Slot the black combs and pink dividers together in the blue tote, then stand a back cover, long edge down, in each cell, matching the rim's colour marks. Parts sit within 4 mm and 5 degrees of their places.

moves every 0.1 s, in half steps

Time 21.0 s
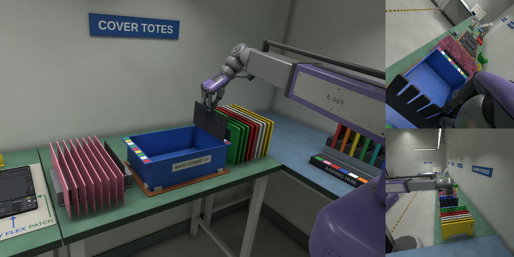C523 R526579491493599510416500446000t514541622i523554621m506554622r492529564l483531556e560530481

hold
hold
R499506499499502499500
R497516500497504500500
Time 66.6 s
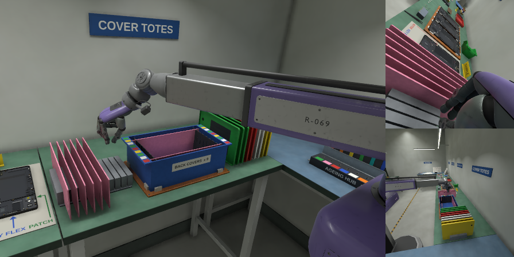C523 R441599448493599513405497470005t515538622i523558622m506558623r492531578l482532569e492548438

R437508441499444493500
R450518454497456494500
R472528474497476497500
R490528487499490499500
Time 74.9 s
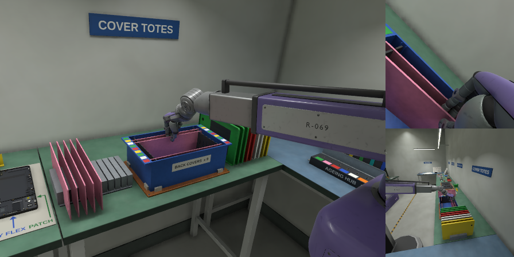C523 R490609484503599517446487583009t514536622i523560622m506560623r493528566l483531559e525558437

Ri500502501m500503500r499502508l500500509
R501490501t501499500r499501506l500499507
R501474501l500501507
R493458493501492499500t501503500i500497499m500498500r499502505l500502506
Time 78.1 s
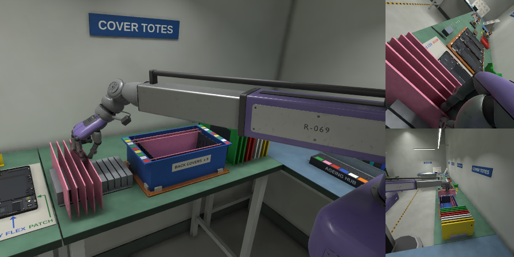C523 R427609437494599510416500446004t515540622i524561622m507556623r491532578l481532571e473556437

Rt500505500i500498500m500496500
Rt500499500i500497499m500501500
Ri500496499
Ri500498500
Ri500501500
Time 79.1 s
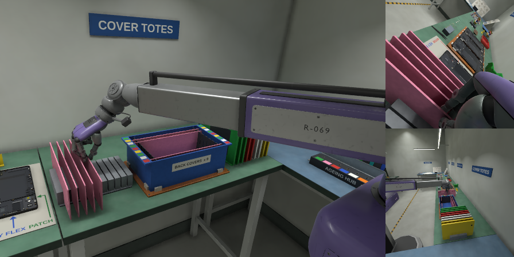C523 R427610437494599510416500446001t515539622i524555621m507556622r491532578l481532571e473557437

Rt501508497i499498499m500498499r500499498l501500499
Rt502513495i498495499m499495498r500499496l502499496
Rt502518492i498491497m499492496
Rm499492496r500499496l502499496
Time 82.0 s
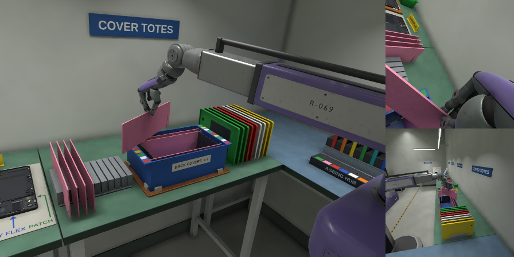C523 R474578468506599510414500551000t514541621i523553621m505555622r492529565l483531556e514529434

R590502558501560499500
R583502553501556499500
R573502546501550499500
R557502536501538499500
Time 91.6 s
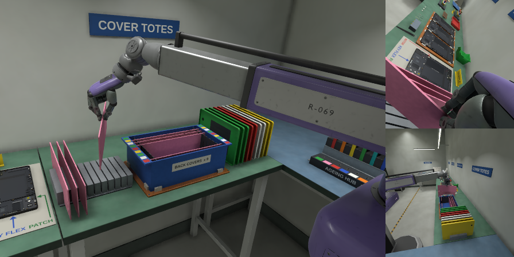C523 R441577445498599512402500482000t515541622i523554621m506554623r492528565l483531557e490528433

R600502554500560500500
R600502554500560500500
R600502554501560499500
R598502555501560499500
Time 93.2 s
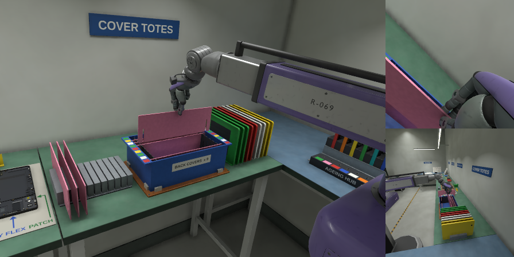C523 R496579476510599507446500584000t515541622i523554621m506554623r492528565l483531557e527530433

hold
hold
R501500499
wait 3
R504506501499498499500
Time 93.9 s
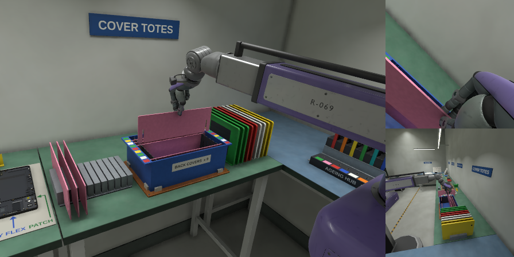C523 R496579475510599507446500584000t515541622i523554621m506554623r492528565l483531557e527530433

R503514503
R503520503
R503522500
R503526500
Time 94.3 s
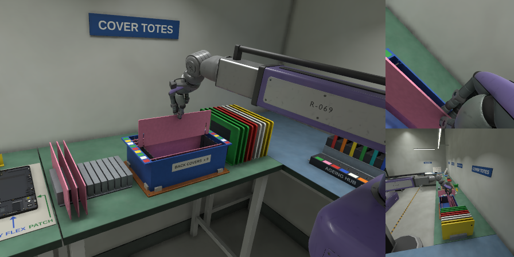C523 R496583476511599506445501584000t515541622i523554621m506554623r492528565l483531557e527533433

R503530500
R503530500
R503528500
R501520499
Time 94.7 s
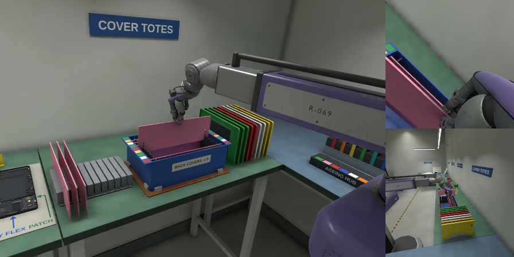C523 R496589476511599506445501584000t515541622i523554621m506554623r492528565l483531557e527539433

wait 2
R503498500
hold
R503502500
R503510500497500500500
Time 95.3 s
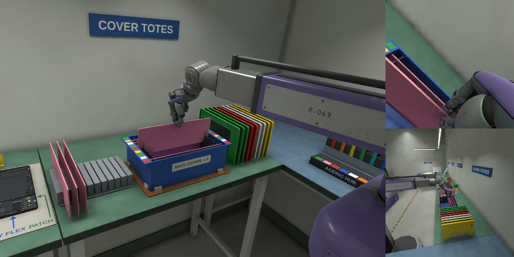C523 R496591476511599506445501584000t515541622i523554621m506554623r492528565l483531557e527540433

R503518500
R503522500
R501526499
R501528499
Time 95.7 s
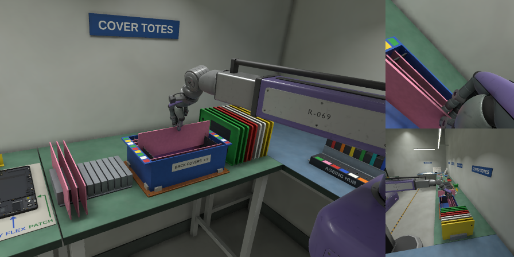C523 R496595476511599505445502584000t515541622i523554621m506554623r492528565l483531557e527543434

R503532500503498503500
R503536500508498506500
R503542497513500507500
R501544496514500509500
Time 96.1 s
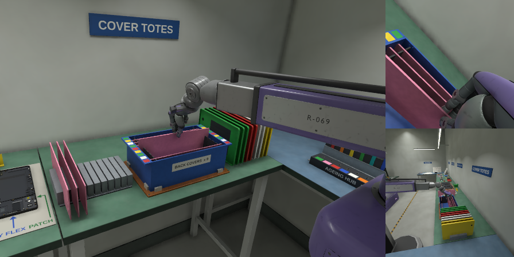C523 R496602476508599510445496583000t514541622i523554621m506554623r492528565l483531557e528550432

R501542496511500509500t502515493i499495498m499490495r500501498
R501534499
R501524499t501508497i500497499m500495498r500500499
R501510499503500500500t500500501i500499500m501500500r500499500
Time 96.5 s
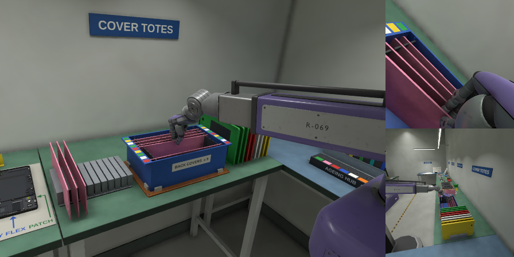C523 R496609476504599515445490583000t514541622i523554621m506554623r492529565l483531556e530557430

Rt500499500i500501500m500501500
R503500497
R503498497t500500499i500501500m499501499
Rt500499500i500501501m500501500
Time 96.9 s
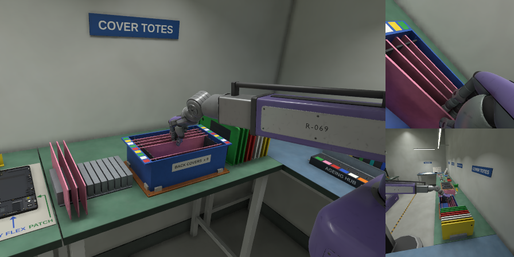C523 R496609475505599516445489583002t514539622i524556621m506556623r492528565l483531557e530558429

Rt500495500i500505501m500505500r500500501
Ri500506501m500506500r500500503l499501504
Rt501496500m500504500r499502507l499500506
R501498501i500501500m500503500l499500510
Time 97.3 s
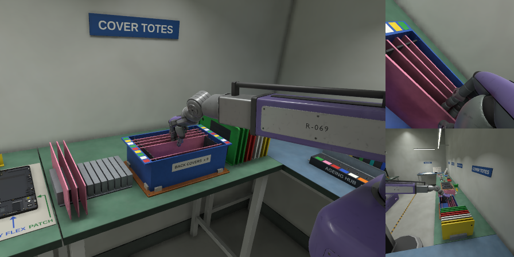C523 R496609475505599516445489583011t515534622i524562623m506559622r492529570l482531561e530557429

R501496501r500502507l500501507
R501482501r500501503
R499466499499498501500t500502500i500501500m500501501r500502504l500501505
R482454487499488499500t500503500i500499500m500498501
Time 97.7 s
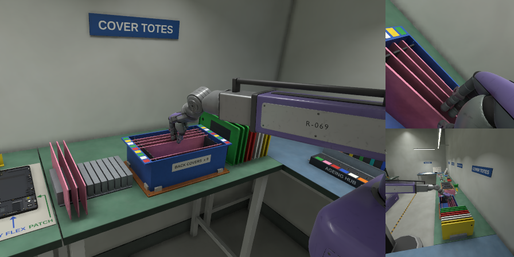C523 R496605475504599515444490582011t515535622i524561622m506561623r491531577l482532568e530555429

R458452474499474499500m500497500
R428466458500458497500i500498500
R412484449500448497500i500501500
R400496441499440496500t500505498i500499500m500497499r500499499l501500500
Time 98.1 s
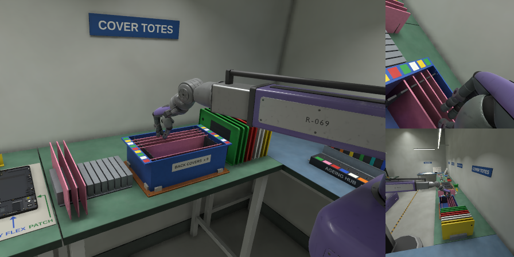C523 R481599467502599516422491562007t515537622i524560622m506558623r491532578l482532570e524549427

R399498439497440497500t500501500i500498500m500499500r500499500l500500501
R398500441497440497500t500499500
R398498441497438497500
R398498441497438497500m500501500
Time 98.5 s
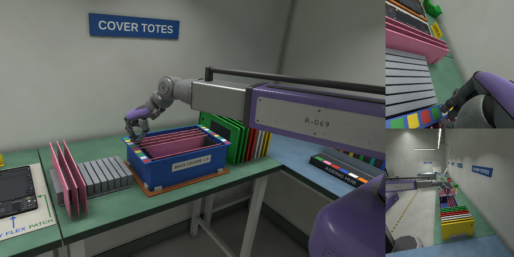C523 R460599454499599516403495525005t515537622i524558622m506557623r491531578l481532571e510548428

R398498441499440499500
R398498441499440499500
R398498441497438497500
R398498441497438497500
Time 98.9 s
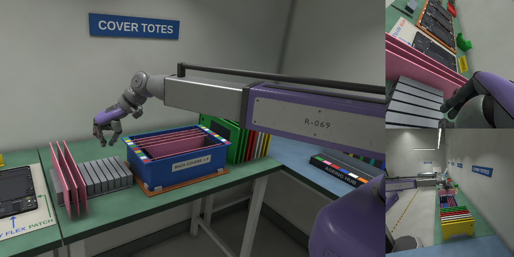C523 R439599443496599514401498483006t515537622i524558622m506558623r491531578l481532571e491548429

R399500442497440497500
R405504445497444497500
R417512452497452497500
R447524468499468499500
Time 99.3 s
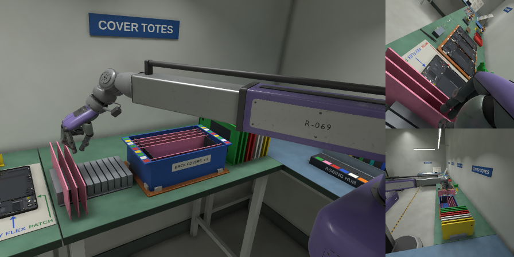C523 R420601432494599511414500450006t515537622i524558622m506558623r491531578l481532571e469548431

R476532484499484501500
R496522496499494501500
hold
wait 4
R503496500
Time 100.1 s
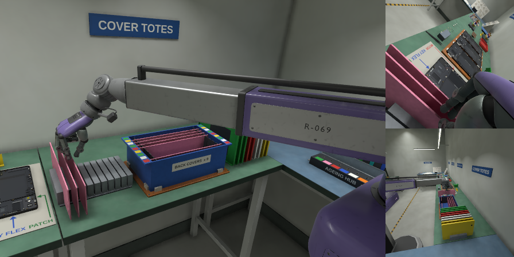C523 R418605431493599510416500446006t515537622i524558622m506558623r491531578l481532571e465552431

hold
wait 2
R501504501
R501512501
R501516501
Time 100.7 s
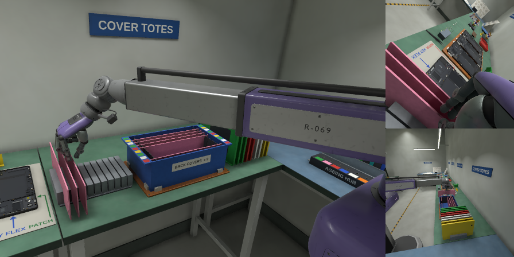C523 R418607431493599510416500446006t515537622i524558622m506558623r491531578l481532571e465553432

R503516500t500501500i500499499m500499500
R503514500t500504500i500496499m500495500
R503512500i500498499
Rt500504500i500503501m500495500
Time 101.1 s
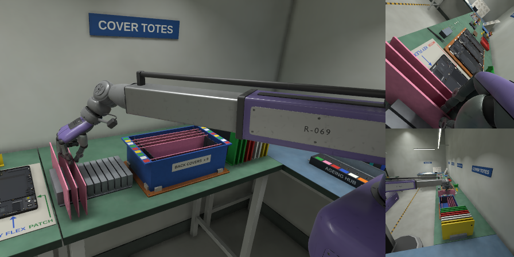C523 R418610431493599510416500446001t515539622i524556621m506555623r491531578l481532571e465556432

R503500500t500499500i500503501m500501500
hold
Ri500498500
Ri500496499
Ri500495499
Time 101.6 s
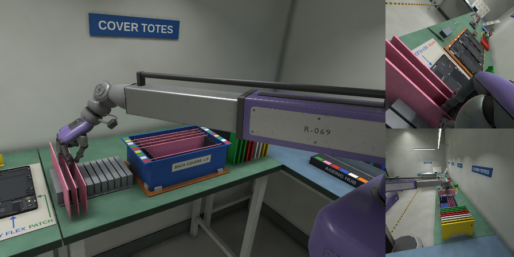C523 R418610431493599510416500446003t515538622i524557622m506556623r491531578l481532571e465557432

Ri500496499
Rt500502500i500499500m500499500r500500499
Rt501508497i499497499m500496498r500500497l501500498
Rt502514494i498494498m499493497r500499496l502499496
Rt502515493i498493498m499492496r500499496
Ri498493498m499492496r500499496l502500496
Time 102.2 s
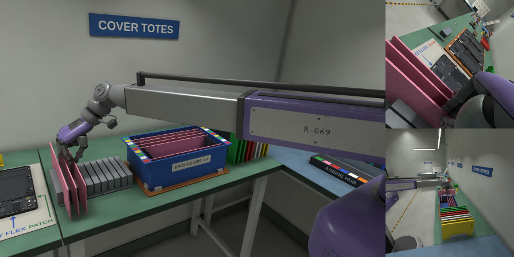C523 R418610431493599510416500446000t515541621i523554621m506554622r492530575l483531567e465557432

R503490500r500499496l502500496
R503474500r500499496l501499496
R503450500r500499496l501499496
R503424500r500499496l500499496
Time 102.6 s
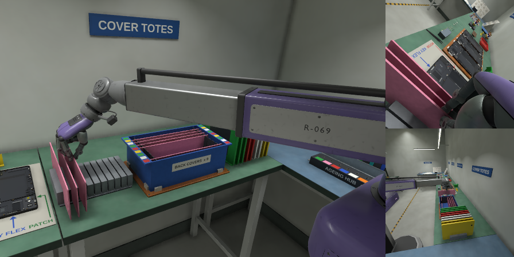C523 R418605432493599510416500446000t515541621i523554621m506554622r492529571l483530562e465553432

R503404500r500499496
R501394499r500499496l500500498
R510396502500504500500r500500496l501501498
R527402510500514500500
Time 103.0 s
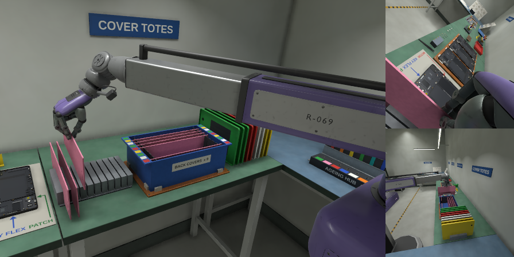C523 R418586432493599510416500446000t515541621i523554621m506554622r492528567l483530558e466536432

R552426525500528500500
R580462536500544500500t501514494r500500497
R600490545500554500500
R608500551500558500500
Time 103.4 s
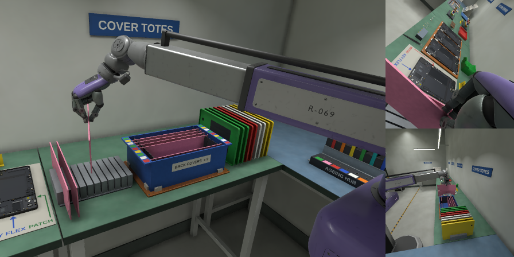C523 R432577438496599512404500471000t515541621i523554621m506554622r492528565l484531557e481528431

R610500552500560500500
R608502551500560500500
R608502551501560499500
R610502552501560499500
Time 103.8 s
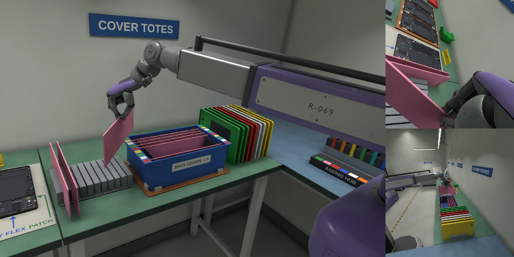C523 R454578449501599512401499512000t514541621i523554621m506554622r492528565l484531557e502529428

R608502551501560499500
R610502552501560499500
R607502552500560497500
R608500554501560499500
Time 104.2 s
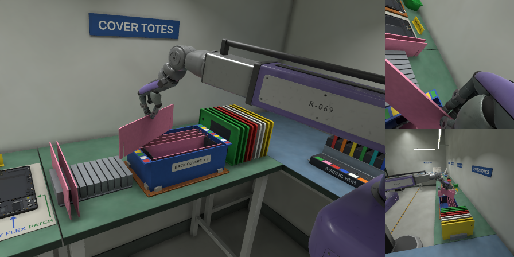C523 R476578459506599510414500551000t514541621i523554621m506554622r492528565l484531557e518530427

R604500552501558499500
R597500548501554499500
R580502539500544497500
R560502528500532497500
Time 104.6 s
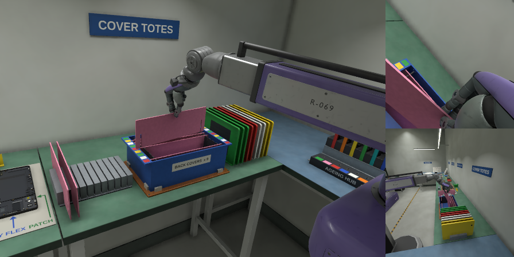C523 R495579469509599507438500579000t514541621i523554621m506554622r492528565l484531557e528530428

R537500517501520499500
hold
hold
hold
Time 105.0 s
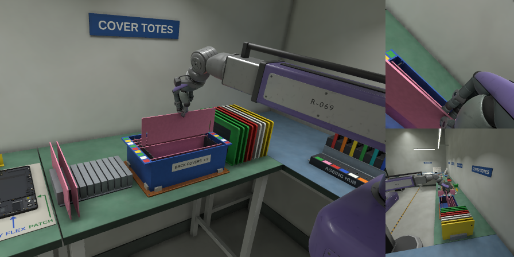C523 R499579471510599507446500584000t514541621i523554621m506554622r492528565l484531557e530530428

hold
hold
hold
R501500499
hold
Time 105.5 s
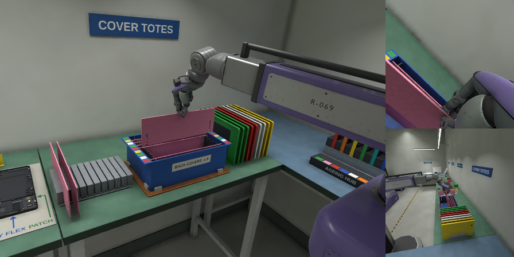C523 R499579471510599507446500584000t514541621i523554621m506554622r492528565l484531557e530530428

hold
hold
R504506501499502501500t501513495m500493497r500501498
R504514501497502503500
R504522501
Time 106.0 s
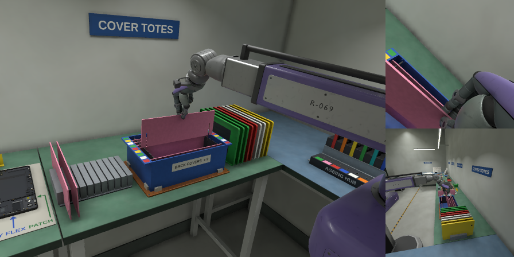C523 R499581471509599506446500584000t514540621i523554621m507554622r493529565l484531557e530532429

R503524500
R501528501501500501500
R501530501
R503532500
